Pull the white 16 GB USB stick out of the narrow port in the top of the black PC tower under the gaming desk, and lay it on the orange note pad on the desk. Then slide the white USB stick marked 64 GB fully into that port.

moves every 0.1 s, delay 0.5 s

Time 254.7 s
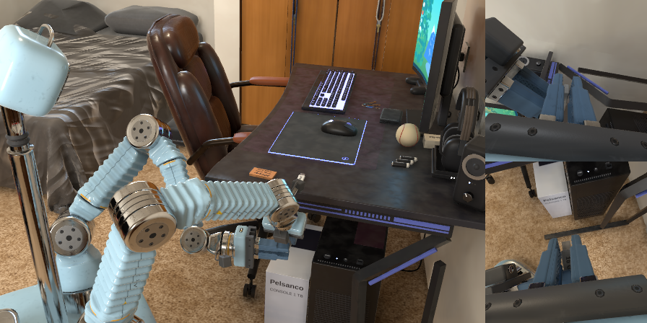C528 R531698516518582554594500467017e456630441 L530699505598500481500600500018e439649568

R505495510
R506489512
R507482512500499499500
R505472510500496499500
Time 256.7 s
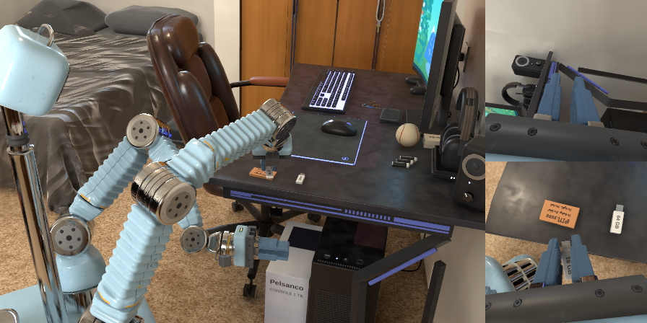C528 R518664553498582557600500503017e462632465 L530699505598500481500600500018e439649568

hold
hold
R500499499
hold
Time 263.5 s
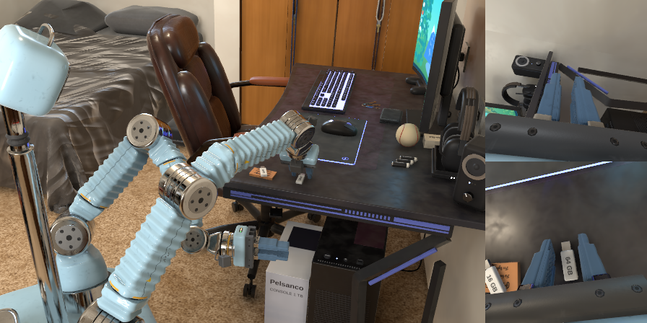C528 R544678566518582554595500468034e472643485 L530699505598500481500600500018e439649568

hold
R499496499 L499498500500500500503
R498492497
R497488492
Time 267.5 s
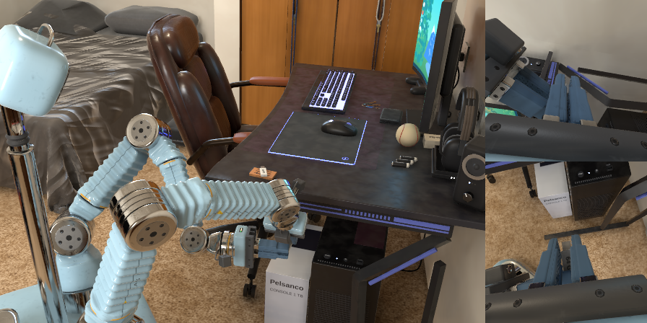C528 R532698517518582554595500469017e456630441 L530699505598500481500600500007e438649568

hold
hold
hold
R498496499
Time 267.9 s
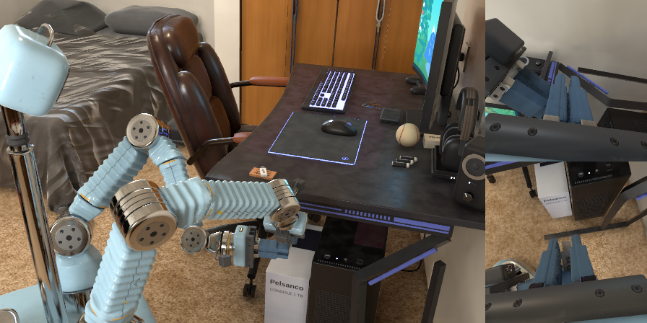C528 R532698517518582554595500469017e456630441 L530699505598500481500600500007e438649568

R498493497
R497488493
R496482489
R495480488
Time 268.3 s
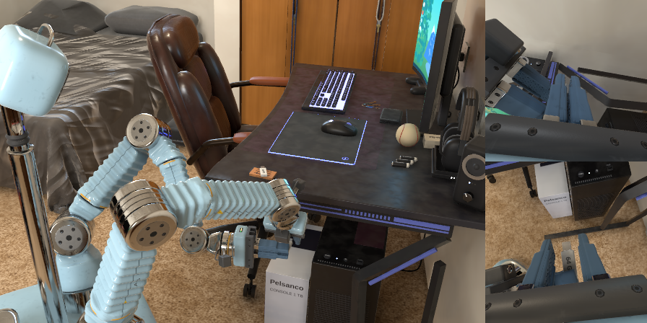C528 R532697517518582554595500469034e456630441 L530699505598500481500600500007e438649568

R496484490
R497489495
hold
hold
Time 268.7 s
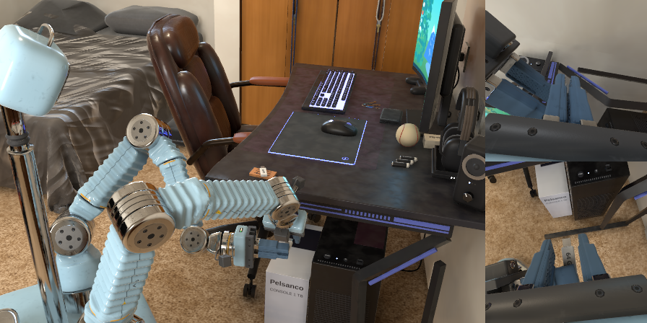C528 R531695515518582554595500469034e456630440 L530699505598500481500600500007e438649568

hold
L499503502498500500500
L499508506496500501500
L499516511493500502500
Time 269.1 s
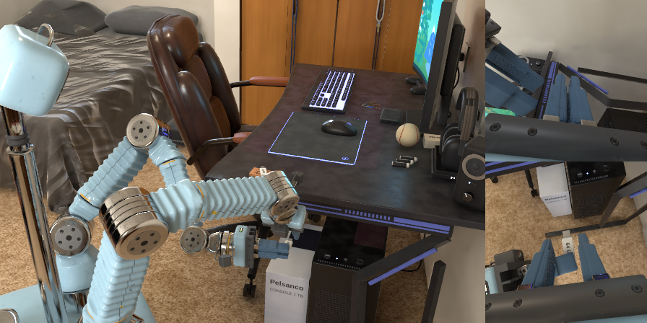C528 R530689511518582554595500469034e453630436 L530699505598500481500600500007e438649568

L498523514490500504500
L498532519486500505500e510518516
L498538523484499506500e512524520
L498541525483499507500
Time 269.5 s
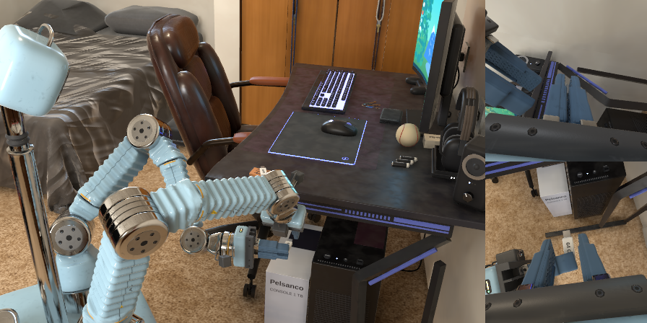C528 R530689511518582554595500469034e453630435 L530700505598500481499600498007e439649569

L498542525482500507500
L499542525482500507500
L501539526482500506500
L507533527482500506500
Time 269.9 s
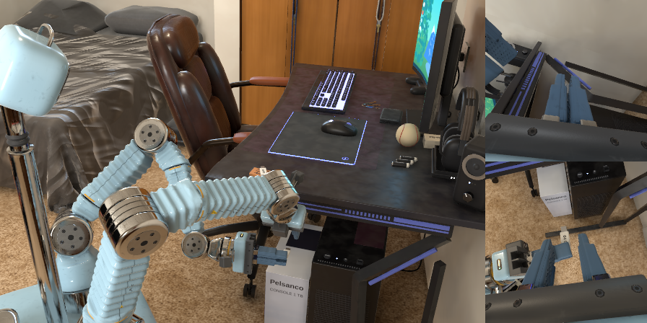C528 R530689511518582554595500469034e453630435 L530711511598503481493598483007e442654574

L514526528481499506500
L524517529481500506500
L532509531481500506500
L539503533481500506500
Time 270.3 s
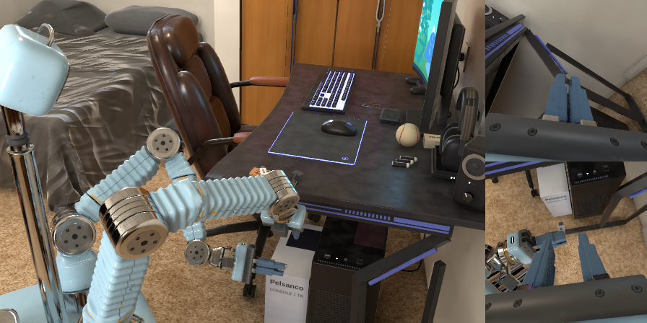C528 R530689511518582554595500469034e453630435 L530729522598509480484590459007e446667584

L543499533481500506500
L545496533481500506500
L546495533481500505500e501529509
L546495533481500505500
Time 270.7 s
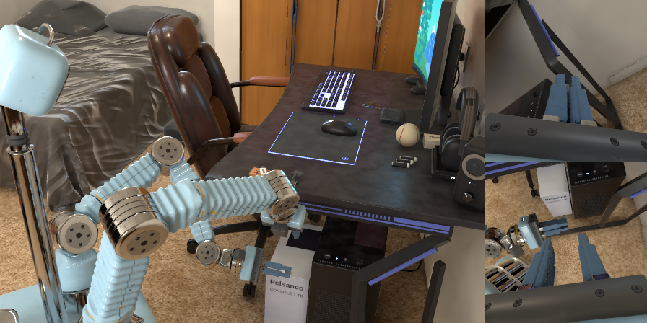C528 R530689511518582554595500469034e453630435 L537739533597512478477574437007e445679595

L545496532481500505500
L545495531481500505500
L544495529482500505500
L543495524483500504500
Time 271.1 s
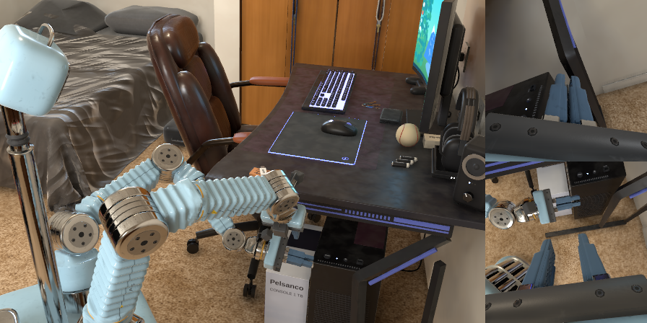C528 R530689511518582554595500469034e453630435 L555739546596514474471553420007e443689602

L540496518484499504500
R499499499 L535499512486499503500
L529500506489499502500
L522502502493499501500
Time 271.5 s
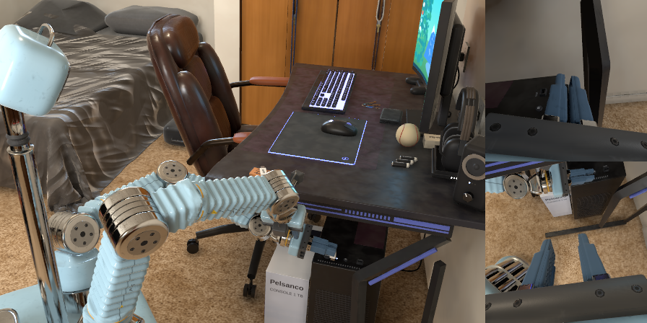C528 R530689511518582554595500469034e453630435 L574738558594515470467528410007e446705603

R499498500 L516503499495499501500
L509504498
L504504498
L501502499
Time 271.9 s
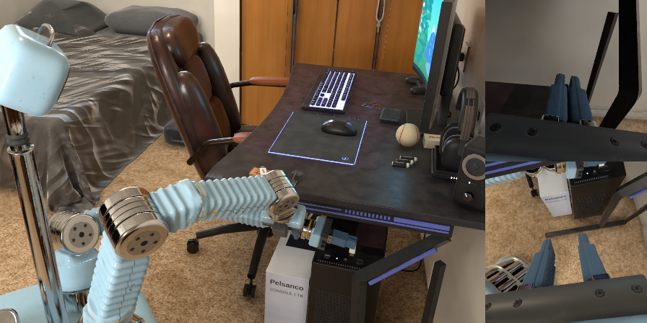C528 R530689511518582554595500469034e453630435 L589739565594514468466506406007e454721593

hold
hold
hold
hold
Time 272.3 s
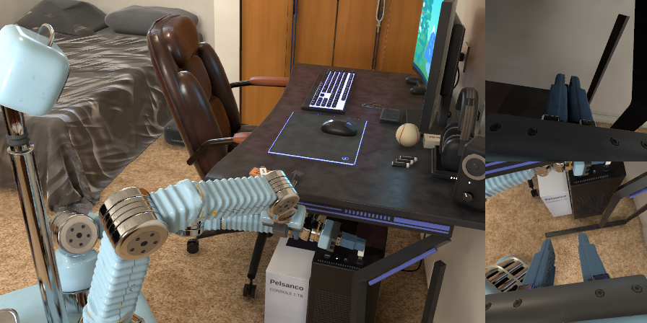C528 R530689511518582554595500469034e453630435 L595741565594514468467500405007e460726582

L498498499
L498497499
hold
hold
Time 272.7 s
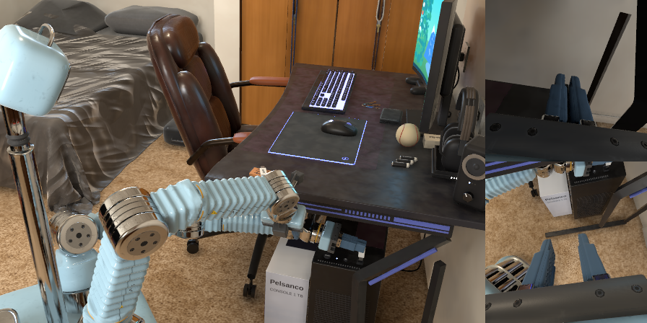C528 R530689511518582554595500469034e453630435 L596742565594514468467500405007e461727580

hold
L498500500
L498501500
L498502500
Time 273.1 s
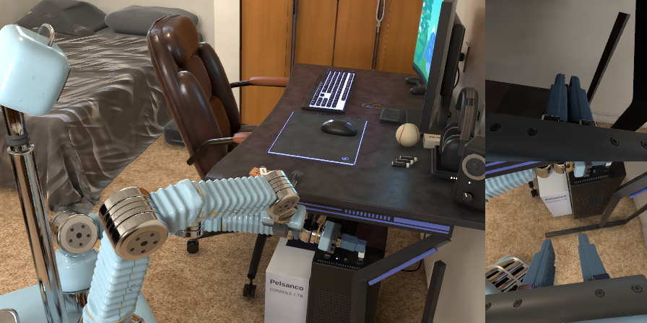C528 R530689511518582554595500469034e453630435 L595742565594513468467500405007e460727581

L499502500
L499502500
L499501500500501501500
hold
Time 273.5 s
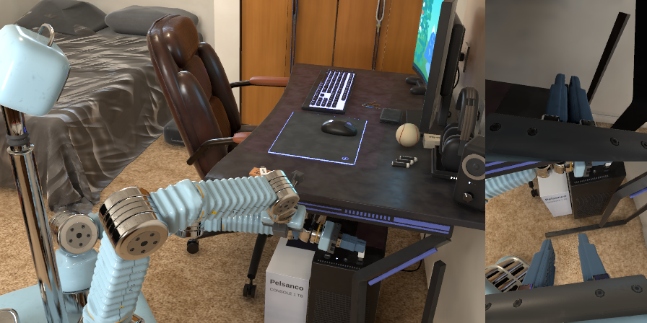C528 R530689511518582554595500469034e453630435 L595742565594514468467500405007e460727581

L499499500500500500500
hold
hold
hold
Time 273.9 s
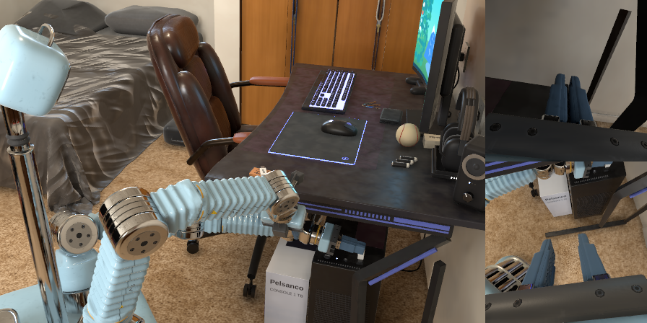C528 R530689511518582554595500469034e453630435 L595744565594514468467500406007e460728581

L499499500
L499501500
L499502499
L499502499
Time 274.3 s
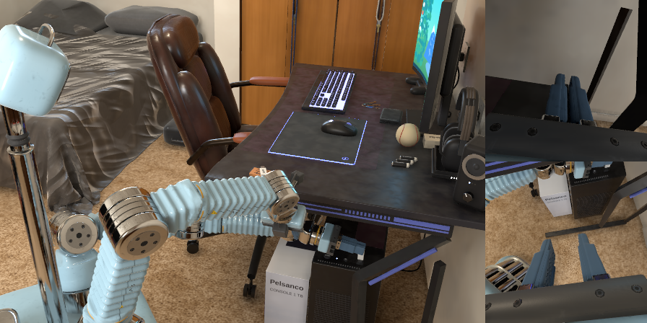C528 R530689511518582554595500469034e453630435 L595744565593514467467500406007e460728580

hold
hold
L499500500500500500523
hold
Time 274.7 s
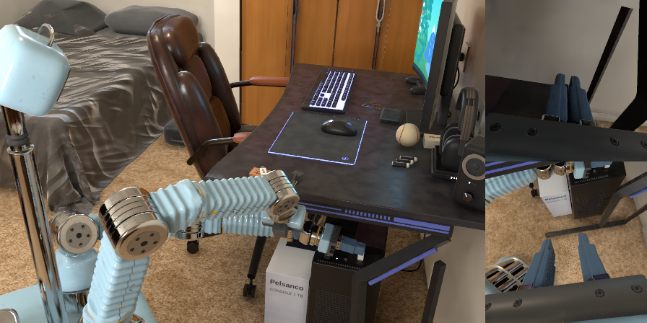C528 R530689511518582554595500469034e453630435 L595745565593514467467500406007e461728580

hold
hold
L498497500
L496497501
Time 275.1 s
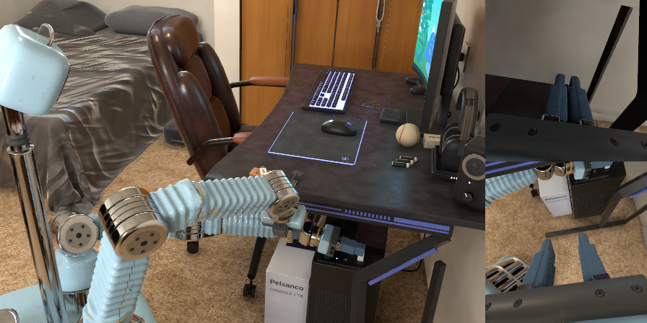C528 R530689511518582554595500469034e453630435 L595745565594514467467500406007e461729580

L494496502
L491495503
L487494504
L481494506
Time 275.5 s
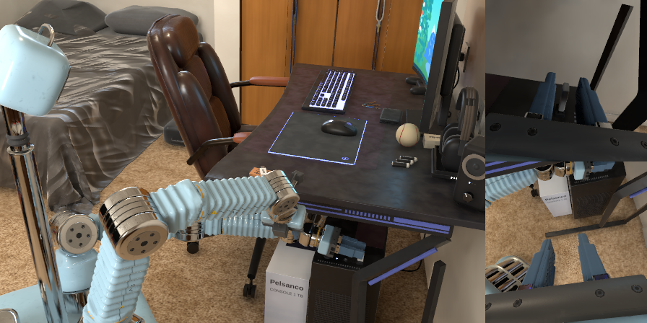C528 R530689511518582554595500469034e453630435 L595746565593514467467500406030e461729579

L477493507
L472492509
L469492510
L468493510
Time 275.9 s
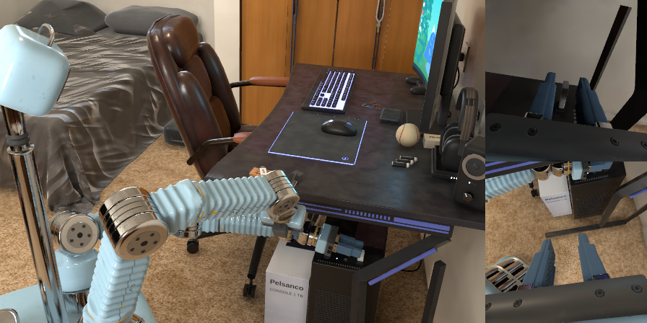C528 R530689511518582554595500469034e453630435 L593745565594514467467500406030e459729584

L470493509
L476494507
L484495505
L492496502
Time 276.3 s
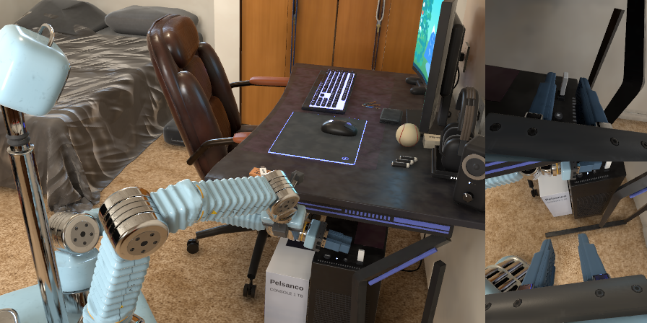C528 R530689511518582554595500469034e453630435 L583743569594514468467500405030e451726596

hold
hold
hold
hold
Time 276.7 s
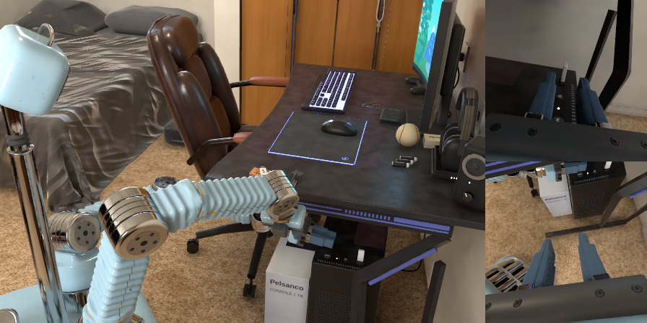C528 R530689511518582554595500469034e453630435 L573741573594514468467500405030e441721608

hold
L501498500
hold
hold
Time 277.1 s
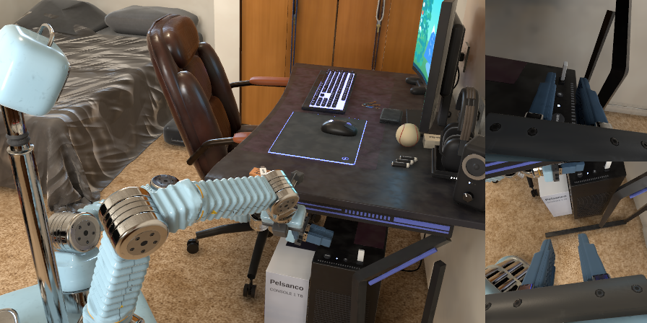C528 R530689511518582554595500469034e453630435 L571740573594514467467500406030e439720609

hold
hold
hold
hold
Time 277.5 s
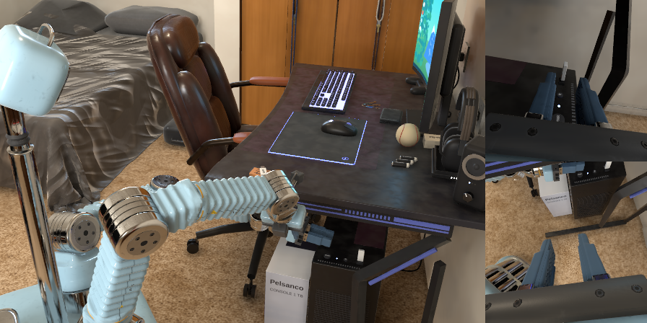C528 R530689511518582554595500469034e453630435 L572740573593514467467500406030e439720609

hold
hold
hold
hold
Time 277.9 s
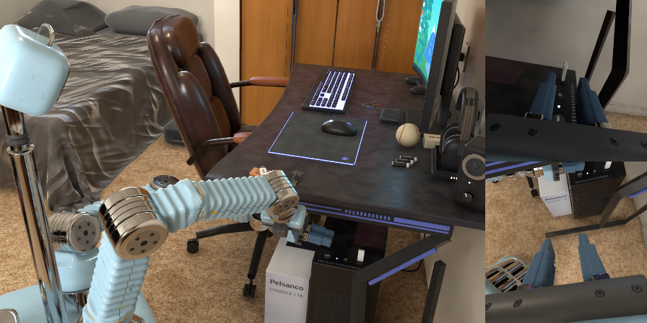C528 R530689511518582554595500469034e453630435 L572740573593514467467500406030e439720609

hold
hold
hold
hold
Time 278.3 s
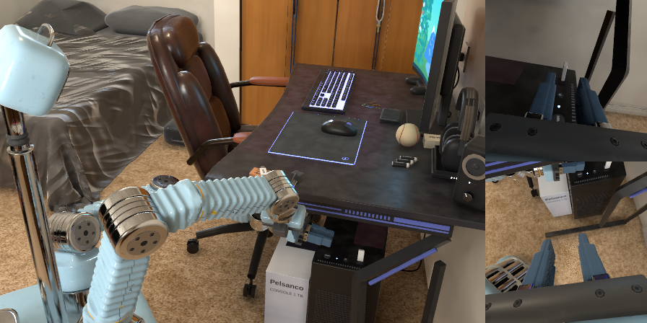C528 R530689511518582554595500469034e453630435 L572740573593514467467500406030e439720609

hold
hold
hold
hold
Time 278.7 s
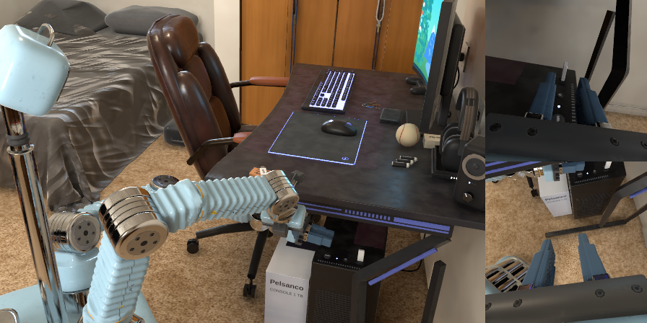C528 R530689511518582554595500469034e453630435 L572740573593514467467500406030e439720609

hold
hold
hold
hold
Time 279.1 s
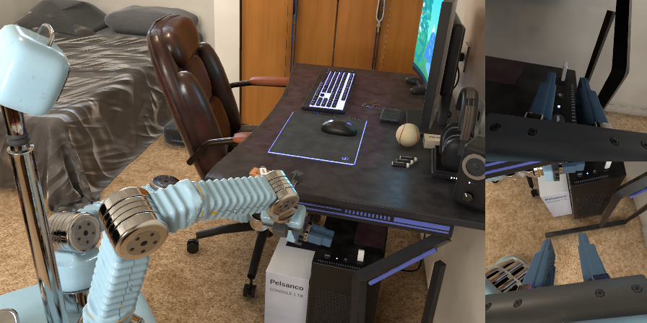C528 R530689511518582554595500469034e453630435 L572740573593514467467500406030e439720609

done
